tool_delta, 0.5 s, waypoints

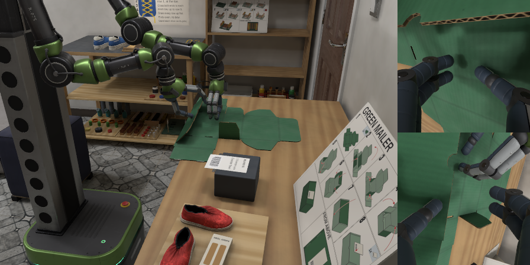R -14 488 1202, 71 69 16, 67 -73 15, 60, tips 0 -37 146, 12 40 146, -12 40 146. L 59 549 1263, -9 87 -48, 34 48 81, 27, tips 0 23 145, 12 -21 147, -12 -21 147. Base. Camera 1378, -1 44 90, 100 1 0

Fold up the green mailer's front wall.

R493502523505499501502t500497500i500500500m500500500 L506506510501501499525t500524504i500499500m500499500 B500500500
